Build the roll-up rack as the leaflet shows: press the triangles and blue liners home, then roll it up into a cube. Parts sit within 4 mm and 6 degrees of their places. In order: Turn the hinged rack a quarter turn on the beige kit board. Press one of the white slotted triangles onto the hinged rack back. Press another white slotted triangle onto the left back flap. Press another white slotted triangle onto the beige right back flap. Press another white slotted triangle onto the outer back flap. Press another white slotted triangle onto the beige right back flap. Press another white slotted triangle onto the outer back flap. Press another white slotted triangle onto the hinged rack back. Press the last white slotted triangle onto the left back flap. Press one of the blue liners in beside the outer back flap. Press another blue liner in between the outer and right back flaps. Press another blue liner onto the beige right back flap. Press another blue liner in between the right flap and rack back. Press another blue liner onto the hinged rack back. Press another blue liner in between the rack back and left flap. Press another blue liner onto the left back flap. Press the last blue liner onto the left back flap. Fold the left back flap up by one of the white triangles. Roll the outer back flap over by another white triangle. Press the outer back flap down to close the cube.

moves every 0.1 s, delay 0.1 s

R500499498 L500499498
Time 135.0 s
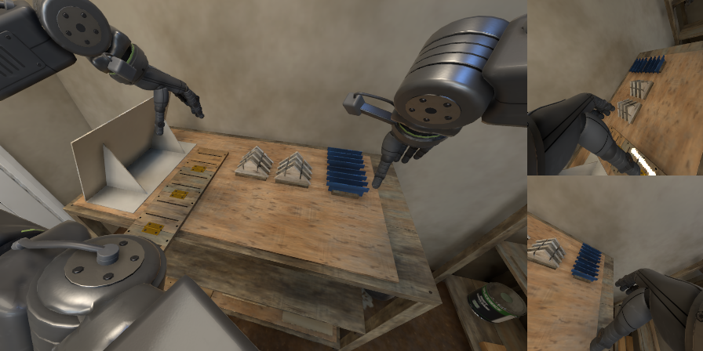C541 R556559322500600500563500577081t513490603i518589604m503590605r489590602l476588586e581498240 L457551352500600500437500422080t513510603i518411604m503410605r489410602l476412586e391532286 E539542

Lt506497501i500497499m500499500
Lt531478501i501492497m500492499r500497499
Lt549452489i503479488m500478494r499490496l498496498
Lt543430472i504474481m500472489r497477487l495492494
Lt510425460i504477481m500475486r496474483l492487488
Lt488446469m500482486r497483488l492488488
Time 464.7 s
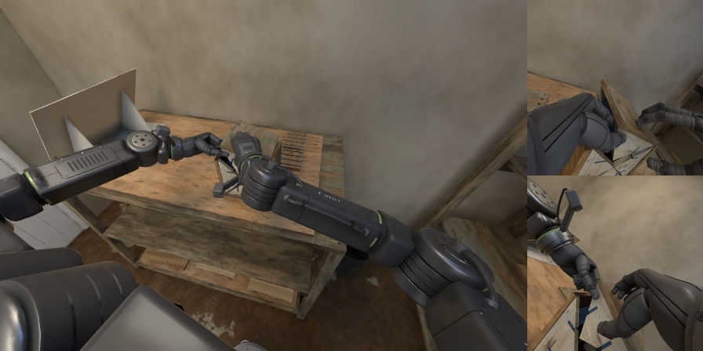C543 R484582358479577560482436575048t513509605i518569606m503570605r489570602l477572592e566579282 L476585365591534477475500403000t513471604i514454606m505462553r491464547l481464542e387565291 E528544

R498497516e493483506
R499497512e495484505 L500498498
R499496509e496485504
R500493505e497485504
R500493501e499487503 L500499498t503483494i503517493
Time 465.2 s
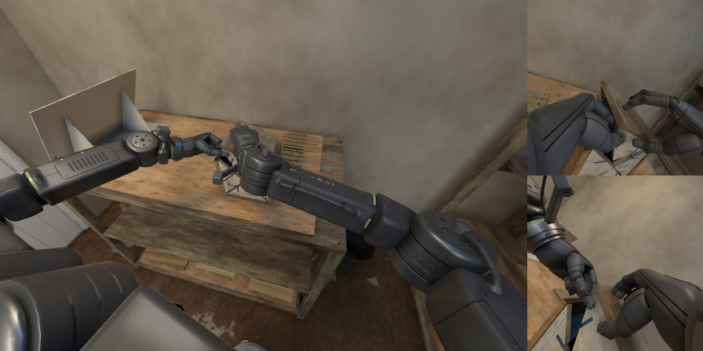C543 R483581364479577560482436575048t513508605i518569606m503570605r489570602l477572592e564571285 L476585365591534477476500403000t513471604i514454606m505462553r491464547l481464542e387565291 E528544

R501494499 Lt500498500i500502500
R501497499 Lt500501500i500499500
R501498499t499503500 Lt500502500i500499500
Rt498504500 Lt500502499i500499499
Rt498505500 Lt500502499i500498499
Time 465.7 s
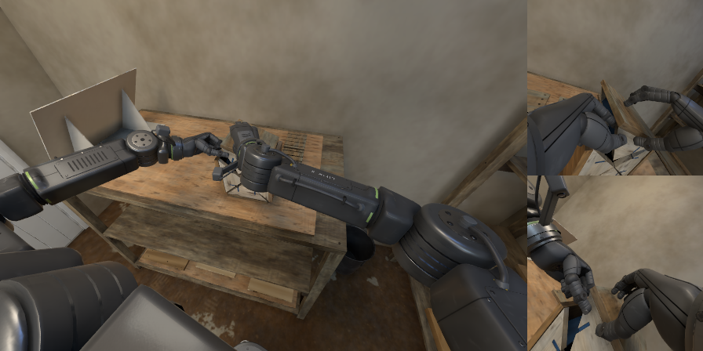C543 R483580365479577561483436575051t514506605i518569606m503570605r489570602l477572592e564567285 L476585365591534477475500403004t513474605i513452607m505462553r491464547l481464542e387565292 E528544

Rt498506500 Lt500505500i499491498m500501503r500500501l500501501
Lt500504500i499490497m500501506r500502505l501502504
Rt498507500 Lt500501500m500501506r500501504l500501503
Rt498507499 Li499497500m500500503l501501505
Rt498508499 Li500501501m500500502r501502503l500500503
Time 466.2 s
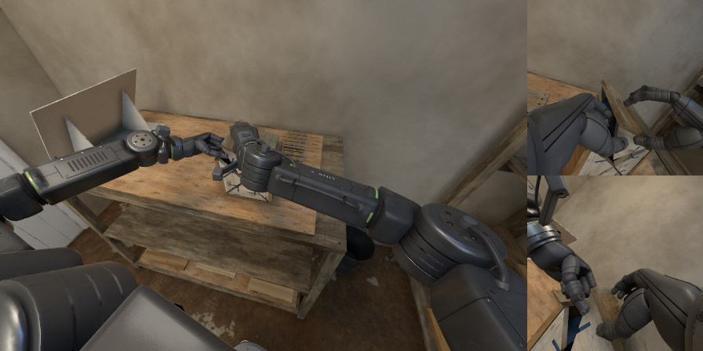C543 R483580365479577561483436575050t513507605i518569606m503570605r489570602l477572592e564568286 L476585365591534477475500403011t512477604i513443604m505463558r491466551l482466546e387565292 E528544

Lm500500502r501502503
L497498499l500500501
L490495501m500500502r500499503l501501502
L478491504m500500502
L466486507
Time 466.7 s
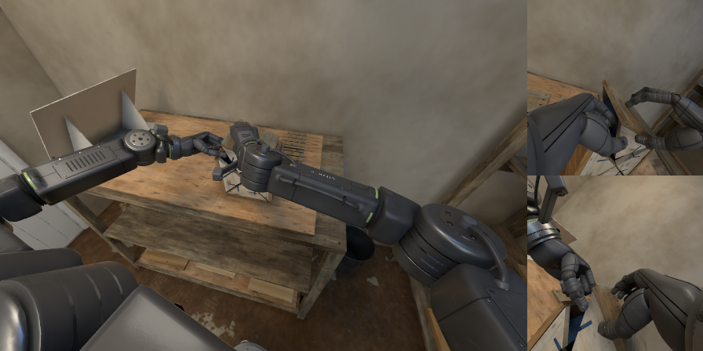C543 R483580365479577561483436575048t512509604i518569606m503570605r489570602l477572592e564568285 L474584366591534477475500403010t512477604i513445605m505464561r492467555l482467549e387565291 E528544

L462489509500500502500t500496500i500504500
Rt499505500 L468500510501500507500
L479512510503499512500t500496500i500504500
L491522510504499515500t500496500i500504500
L499527509504499517500i500504500
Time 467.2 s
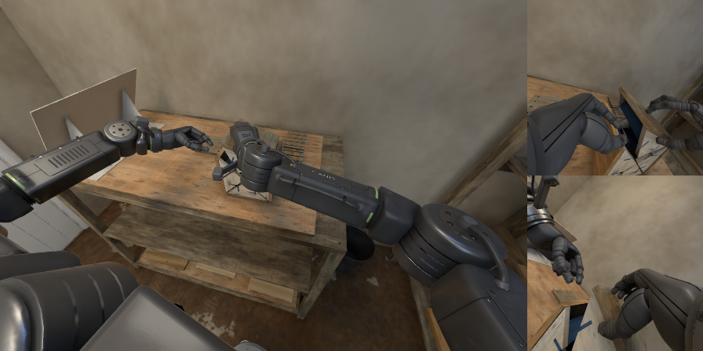C543 R483580365479577561483436575048t512509604i518569606m503570605r489570602l477572592e564568286 L461584370588542478476500403004t513473604i513449605m505464562r492466556l482467550e386566289 E528544

L503529508504498517500t500496500i501504500
L506526506504498515500t500496500i501504500
R500500499e498496501 L511519502503499511500t500496500i501504500
R499502500e498495501 L514511499502500507500t500496500i500504500
R499505500 L515505496t500496500i500504500
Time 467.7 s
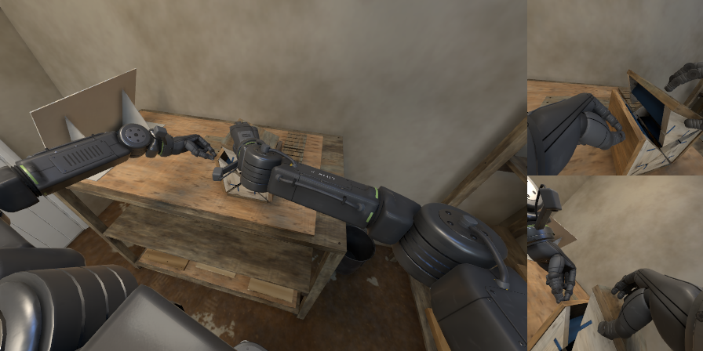C543 R483580365479577561483436575047t512509604i518569606m503570605r489570602l477572592e564567285 L463596373578560482478500403000t513467604i514455605m505464562r492466556l482467550e387562293 E528544

R498507500t500504500 L512501496t500498500
R498509500 Lt501489496i502512495m500500499r500500498l500500499
R498510500 Lt502484494i503517493m500500497l500500498
R499510500t499505500 L502499498t500494498i501506498r500500497l501500498
R499509499 Lt501496499i501504499m500500497l500500498
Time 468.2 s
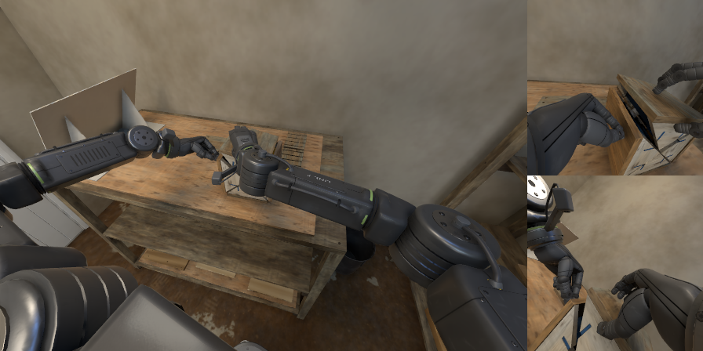C543 R482584366479577561483436575048t513509604i518569606m503570605r489570602l477572592e563568286 L466597373577562482478500403000t512465604i514458605m505463560r492466554l482467549e388560295 E528544

R500508499 Lm500500497r500500498l500500498
R500507499 Lt501496498r500500498
R501506499t498505500 Lt501492497i501508497m500500499r499499498l500499499
R501505499 Lt502485494i503515493l500499499
R501504499 Lt503480491i504520490m500499498r500499498l500499498
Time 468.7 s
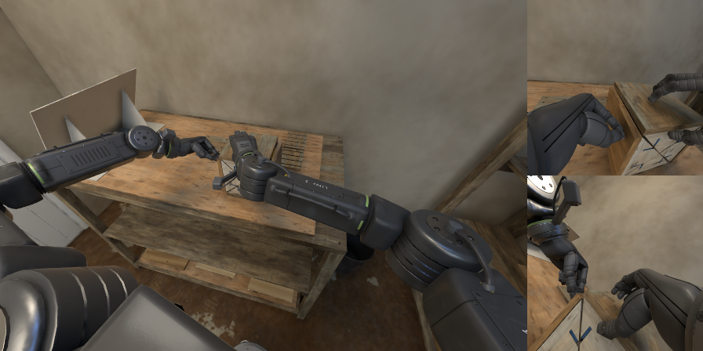C543 R482587366479577561482436575048t513509605i518569606m503570605r489570602l477572592e563571285 L466597373577562482478500403000t512465604i514457605m505463557r492466551l482467546e388560295 E528544

R500503498 Lt503477490i504522489m500500498r500500498
R499502495 Lt504475488i505524487m500500498r500499498l500499498
R500500489t498499500i500506500m500505500r500505500l500505500 L497498499t506473486i506527484m500500498r500499498
R503496480t498490500i500511500m500511500r500511500l500509498e510499498 L488496500500500501500t507474486i506528483l500499499
R507491469t500487500l500508498e517497497 L476489499501500503500t509482490i504517488
